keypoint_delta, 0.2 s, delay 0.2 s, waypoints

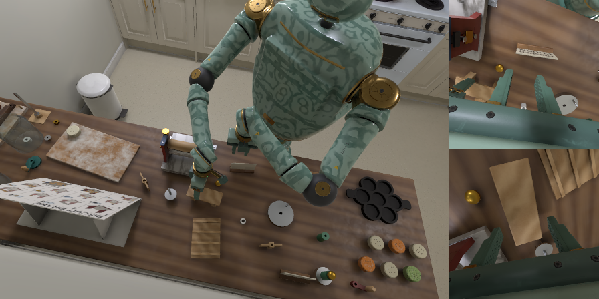R -25 920 335, -6 98 -18, -28 -19 -94, 72. L 123 827 453, 0 100 1, 99 0 -10, 36. Base. Camera 1014, 7 87 48, 100 -8 0

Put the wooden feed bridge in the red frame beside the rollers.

R504521494498501501500501501 L500500500 B500500500
